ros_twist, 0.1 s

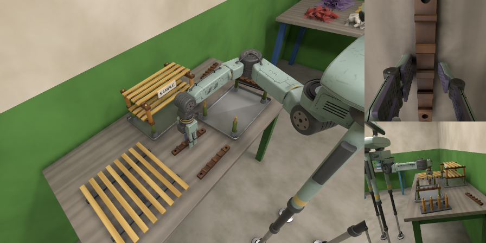R 598 271 780, 0 0 -100, 100 5 0, 39. Base. Camera 99 607 1552, 58 -36 -73, -61 -78 -10

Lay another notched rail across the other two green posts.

twist: {linear: {x: 0.000, y: 0.000, z: 0.000}, angular: {x: 0.00, y: 0.00, z: 0.00}}
gripper: {position: 0.000}
cmd_vel: {linear: {x: 0.000, y: 0.000}, angular: {z: 0.00}}
